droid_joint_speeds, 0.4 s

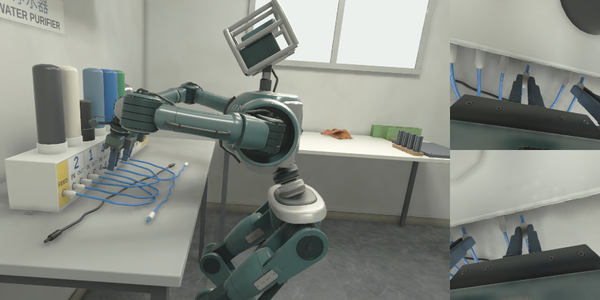R joints 103 32 -104 98 -92 72 -112, 519 -104 50, 26 6 -96, -1 -100 -7, 12. L joints 99 20 -98 90 -94 77 -109, 522 27 56, 25 -7 -96, -2 -100 7, 12. Torso joints 257. Base. Camera 164 981 363, -2 -97 -23, -100 0 7

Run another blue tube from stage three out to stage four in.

[-0.03, -0.06, 0.01, -0.17, 0.02, -0.01, -0.12, 1.00, -0.03, -0.05, 0.00, -0.17, 0.01, -0.02, -0.12, 1.00, 0.000, -0.001, 0.000, 0.000]
